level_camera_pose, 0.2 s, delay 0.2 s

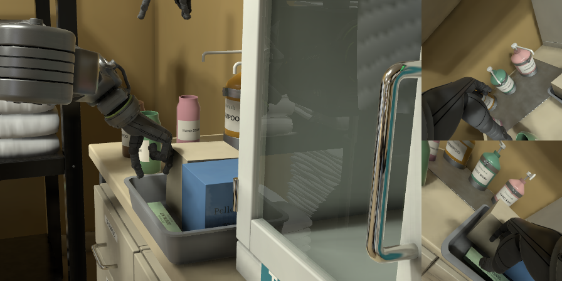R -98 341 1055, 3 100 1, 94 -3 35, 22, tips 13 16 104, 13 63 105, 6 37 56, -8 35 49, -19 34 44. L -95 77 1297, 0 100 0, -93 0 -36, 81, tips 13 10 103, 18 -89 104, 3 -89 105, -11 -90 102, -24 -88 86. Camera 433, 0 26 97, 100 -2 0
R475585514503600501594497535022t500500500i500500500m500500500r500500500l500500500 L476519574500600500407500464081t500500500i500500500m500500500r500500500l500500500

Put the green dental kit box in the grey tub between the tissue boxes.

R474563513503600501594497535027t500497500i500504501m500500506r500499506l501498504
